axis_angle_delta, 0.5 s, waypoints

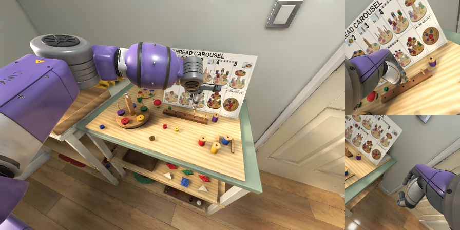R 534 -345 231, 0 0 -100, 99 17 0, 12, tips 17 28 106, 18 66 108, 6 43 74, -10 40 66. L 623 68 101, 1 0 -100, -100 2 -1, 0, tips 15 -35 125, 17 -52 126, 6 -44 71, -10 -40 63. Base. Head 20 43. Camera 190 27 436, 69 24 -68, 33 -94 0

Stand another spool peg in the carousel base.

right position: 0.0 0.0 0.0; gripper: 1.2; thumb: 0.0 0.0 0.0; index: -0.1 0.0 0.0; middle: 0.0 0.0 0.0; ring: 0.0 0.0 0.0
left position: -7.3 17.3 2.4; rotation: 0.01 0.07 -1.00 9.1; thumb: 0.1 -0.5 -0.1; index: 0.0 0.4 0.0; middle: 0.0 0.0 0.0; ring: 0.0 0.0 0.0
base: 0.0 0.0 0.0
